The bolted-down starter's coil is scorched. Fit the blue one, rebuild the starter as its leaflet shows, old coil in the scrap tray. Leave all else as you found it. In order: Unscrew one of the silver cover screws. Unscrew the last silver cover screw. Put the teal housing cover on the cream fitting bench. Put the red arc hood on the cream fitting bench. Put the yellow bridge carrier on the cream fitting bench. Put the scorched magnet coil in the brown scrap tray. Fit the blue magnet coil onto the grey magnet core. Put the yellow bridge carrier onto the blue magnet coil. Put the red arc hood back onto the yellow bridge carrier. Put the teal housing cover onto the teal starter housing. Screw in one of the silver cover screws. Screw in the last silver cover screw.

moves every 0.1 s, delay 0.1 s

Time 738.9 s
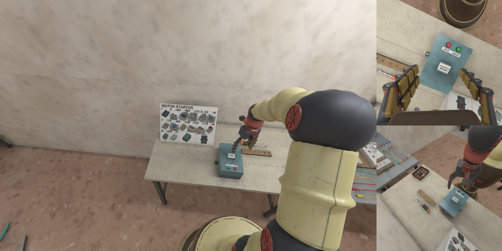C548 R576680371500600500406500467090e556544292

done
